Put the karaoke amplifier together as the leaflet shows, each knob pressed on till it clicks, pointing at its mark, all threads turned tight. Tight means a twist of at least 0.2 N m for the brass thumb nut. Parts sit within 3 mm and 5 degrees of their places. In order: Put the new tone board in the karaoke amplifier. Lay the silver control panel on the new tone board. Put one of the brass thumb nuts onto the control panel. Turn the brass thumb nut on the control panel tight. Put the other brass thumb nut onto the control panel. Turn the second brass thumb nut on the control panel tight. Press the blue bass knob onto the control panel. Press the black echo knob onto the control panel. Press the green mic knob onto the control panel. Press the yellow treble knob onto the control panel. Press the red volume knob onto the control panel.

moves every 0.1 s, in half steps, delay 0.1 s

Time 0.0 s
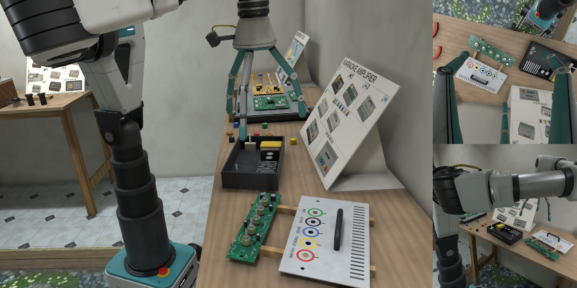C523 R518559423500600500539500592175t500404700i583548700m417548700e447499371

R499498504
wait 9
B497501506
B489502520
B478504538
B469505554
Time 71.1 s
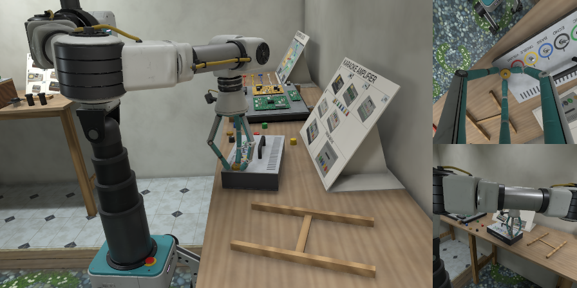C523 R505600454500600500597500526030t500478699i518511699m481511700e451518385

R499500504t500502500i498499500m503499500
R499504502t500504500i496498500m504498500
R499508502m504498500
Rt500500501i500499500m500499500
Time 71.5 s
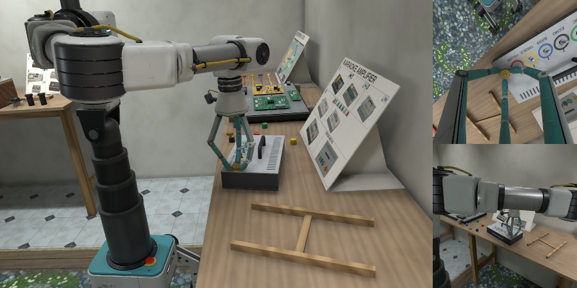C523 R505601454500600500597500526026t500480699i516510699m484510700e451518385

Rt500506498i492495497m509495497
Rt500514495i482490493m519489493
R497502503500508500500t500518493i477487490m523487490
R497500503500548500500t500517494i477487490m524486490
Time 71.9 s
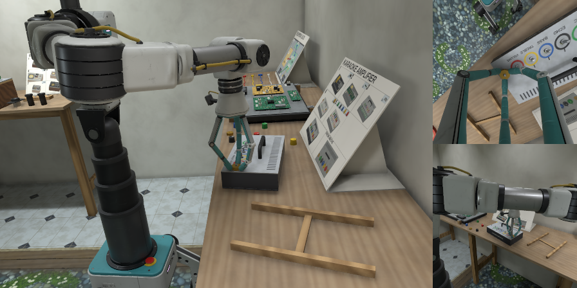C523 R505601454500600500597500526019t500483698i513508699m486508699e451519385

R497500503500594500500e496502499
R497500501500630500500t500517494i476486489m524484489
R497500501500644500500m523484489
R497500501500648500500i476488489
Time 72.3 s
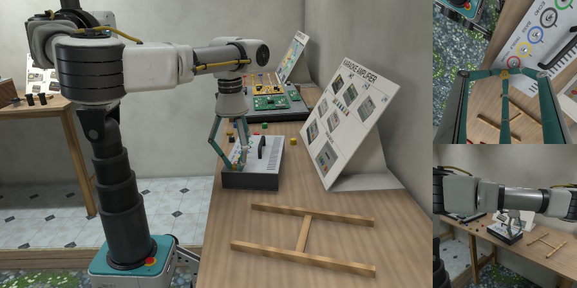C523 R505601455500600500597500475018t500484698i514507698m488509698e451519385

R497500501500648500500i475488489e496504499
R497500501500650500500
R497500501500650500500t500518494i474488489m523482489
R497500501500650500500
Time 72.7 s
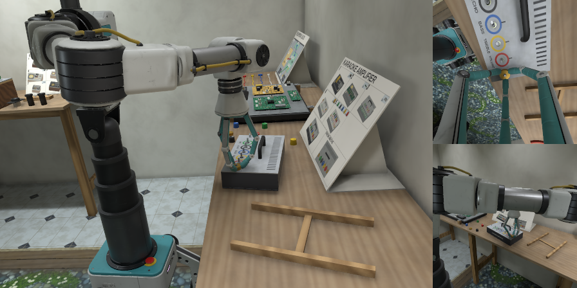C523 R505601454500600500546500411018t500484698i514507698m488509698e451520385

R497500501500650500500
R499500502500650500500e496504499
R499500504500642500500
R499500504500602500500
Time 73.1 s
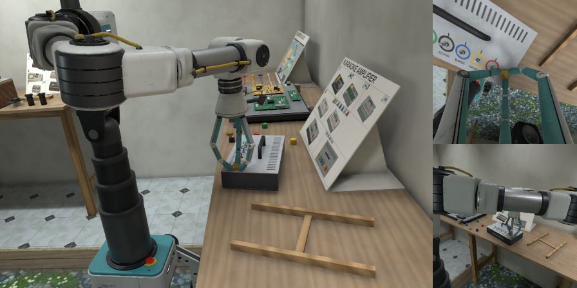C523 R505601454500600500463500407018t500484698i513507698m488509698e450521385

R499500504500556500500
hold
Rt500517494i474489489m522482489
hold
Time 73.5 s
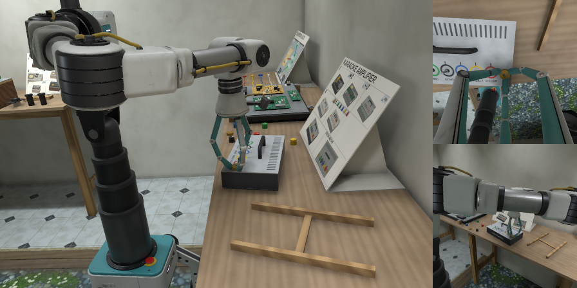C523 R505601455500600500434500425018t500484698i513507698m487509698e450521385

hold
Rt500527489i463482481m535476481
Rt500533486i457478476m541472475
R497500501500504500500t500533485i457477475
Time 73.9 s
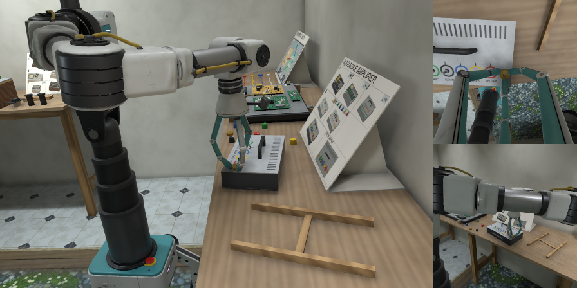C523 R505601454500600500434500425018t500484698i512508698m487508698e450521385

R497500501500512500500m542472474
R497500503500532500500
R497500503498558499500
R497500503498580499500
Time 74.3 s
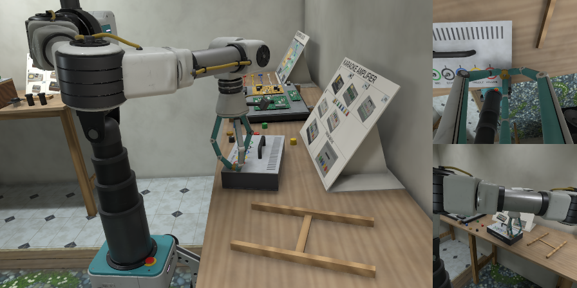C523 R505601454500600500426500433017t500485697i512507698m488509698e450521385

R499500504500594500500
R499500504501590498500
R499500502501578498500i456478475m541470475e494502498
R499500502500556500500
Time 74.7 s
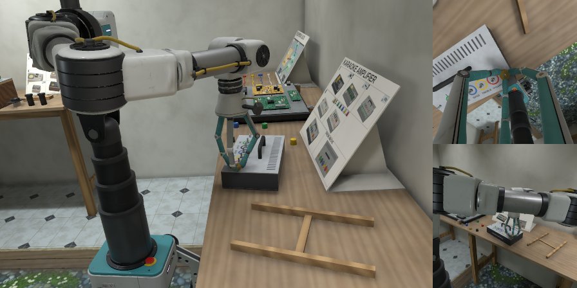C523 R505601454500600500403500476017t500485697i512507698m488509698e450522385

R499500502500532500500
R499500504500514500500
hold
hold
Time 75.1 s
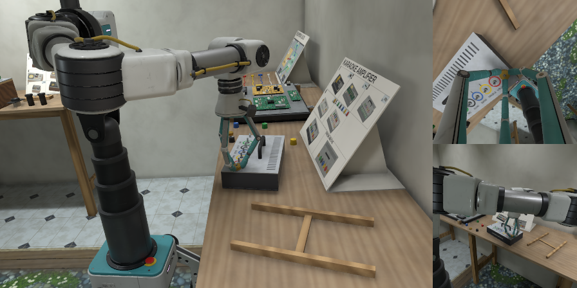C523 R505601454500600500400500495017t500485697i512508698m487508698e450522385

hold
R499500504500546500500
R499500504500590500500
R499500504500628500500t500532487i457477475m541470474
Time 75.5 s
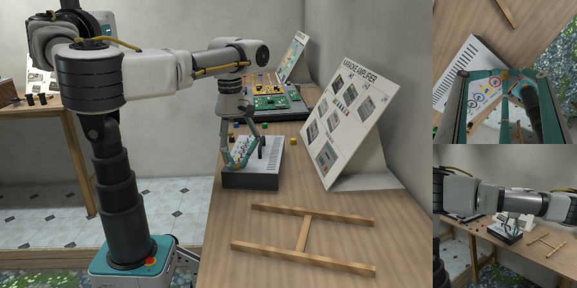C523 R505601454500600500400500507017t500485697i512508698m487508698e450522385

R499500502498632499500e498502499
R499500502498598499500
R499500502498554499500
R501500503500520500500
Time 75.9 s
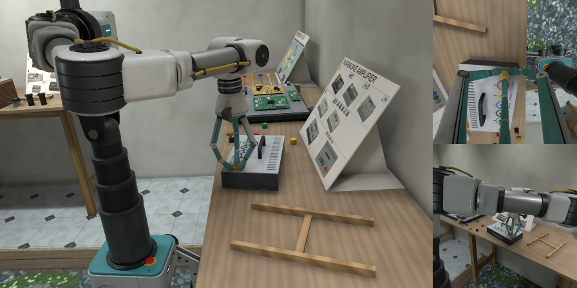C523 R504601454500600500426500567017t500484697i511508698m487508698e450523385

hold
hold
hold
R499500502498536499500
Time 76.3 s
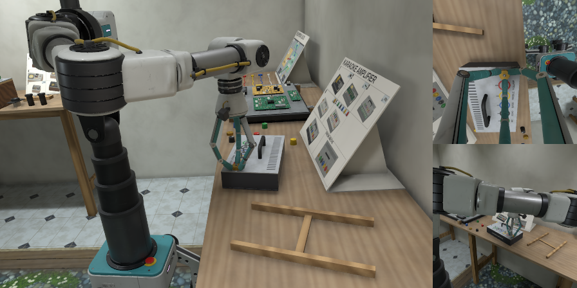C523 R505601455500600500429499570017t500484697i511508698m487508698e450523385

R499500502498572499500
R499500502498602499500
R499500502500606500500
R500500500500578500500i458476475m542471474
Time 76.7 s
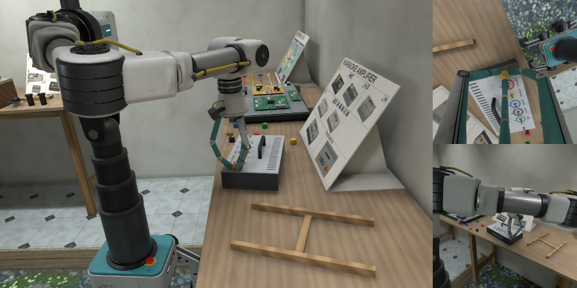C523 R505601455500600500461500592017t500484697i511508698m487508698e450524385

hold
hold
hold
hold
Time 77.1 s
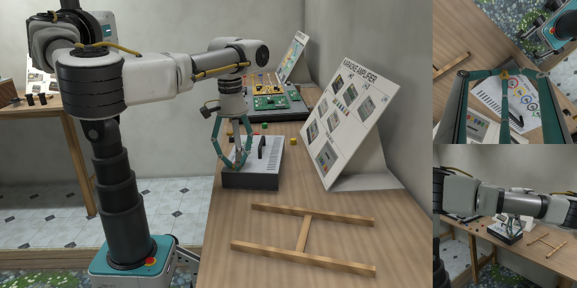C523 R505601455500600500486500599017t500484697i511507698m487508698e450525385

Rt500529488i461478477m539472476
Rt500526491i465480481m535474480
R499498502t500523492i468482483m532476482
R499488502498488499500t500522493i470483485m530477484
R499478502498468499500t500521493i472485486m528479485
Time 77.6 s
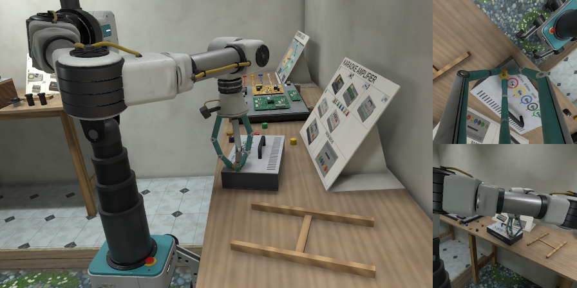C523 R505601455500600500486500599017t500483698i512507698m486507698e450525385

R500476500500432500500t500519494i474486488m528481486
R500482500500396500500t500518494i476486489m527482487e496484494
R500490500500372500500t500517494i477487489m526483487e497488497
R499494502500362500500i478487490m525484488e497488497
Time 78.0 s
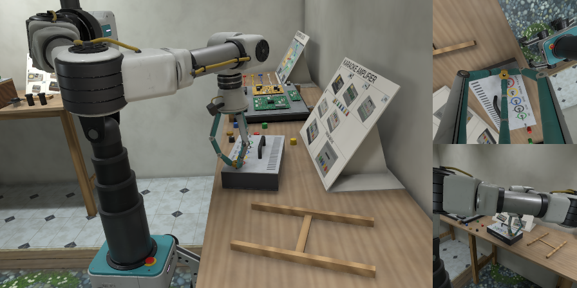C523 R505599455500600500448500586018t500483698i511507698m486506699e450523385

R499494502500360500500t499516495i479487490m524484488
R499496502501360498500
R499496502501360498500
R499496502501360498500
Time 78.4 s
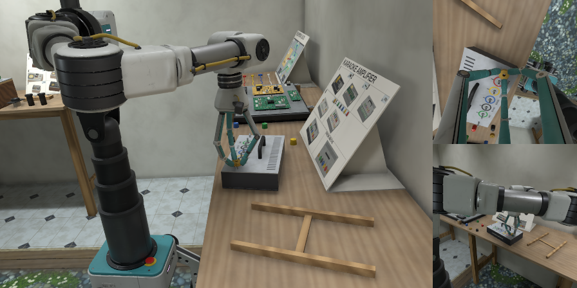C523 R505598454500600500403500523018t500483698i512507698m486506698e450522385

R499496502498360499500t499516495i479488491m524485489e499490497
R499496504498360499500t499516495i480488491
R499496504498358499500t499516495
R497496503500358500500t499516495
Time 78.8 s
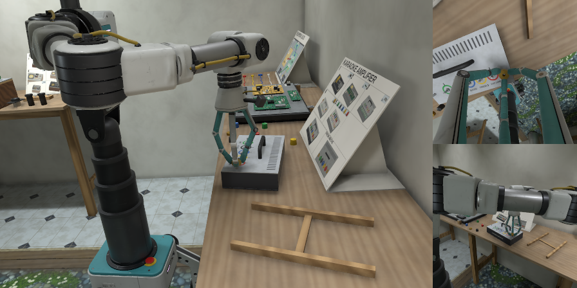C523 R505598454500600500416500446018t500482699i512507698m486506698e450521385

R497496501500358500500
R497498501500360500500
R499496502500360500500e495494496
R499496504500360500500
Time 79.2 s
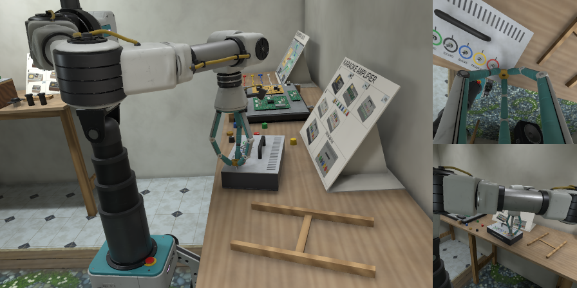C523 R505598454500600500480500402018t500482699i512506698m486506698e450520384

R499496504500360500500t499516495i481489492m523486489
R497496503500360500500
R497496501500358500500e495490496
R497496501500358500500
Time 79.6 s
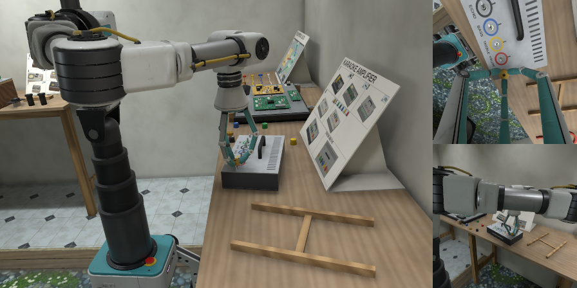C523 R505598454500600500557500418018t500482699i512506698m486507698e450519384

R499496502500358500500
R499496504500360500500
R499496502498360499500
R499496502498364499500
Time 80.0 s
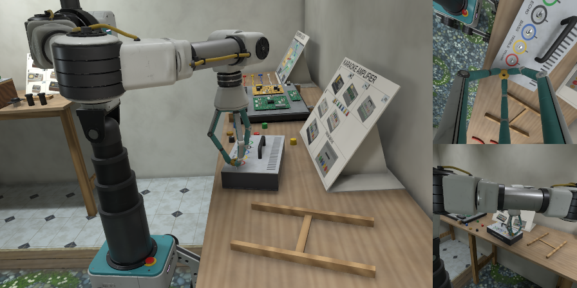C523 R505597454500600500599500484018t500482699i512506698m486507698e450518384

R497492501498388499500e495492496
R497490503500420500500
R497490503500454500500
hold
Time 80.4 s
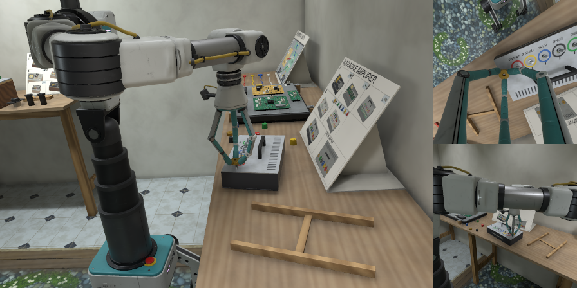C523 R505597454500600500590500543018t500482699i512506698m486507698e450517384

R499496502
hold
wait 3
R500504504
R502510507
